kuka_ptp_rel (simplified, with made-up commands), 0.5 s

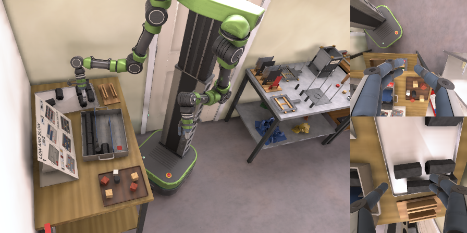R joints 51 9 84 33 -103 76, 384 -524 101, -6 -9 -99, -53 -84 11, 86, tips 0 -52 145, 12 51 147, -12 51 147. L joints -14 -21 140 -36 -97 -128, 340 221 263, 0 0 -100, 64 77 0, 21, tips 0 20 146, 12 -18 146, -12 -19 147. Torso joints 815. Base. Camera 1219 543 1484, -60 -27 -76, -56 81 16

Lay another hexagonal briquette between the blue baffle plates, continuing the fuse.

R: PTP_REL {A1 -0.03, A2 -0.02, A3 -0.10, A4 0.00, A5 0.11, A6 -0.04}
R: GRIP(86.5)
L: PTP_REL {A1 -0.06, A2 0.01, A3 0.00, A4 -0.03, A5 -0.04, A6 0.03}
L: GRIP(20.5)
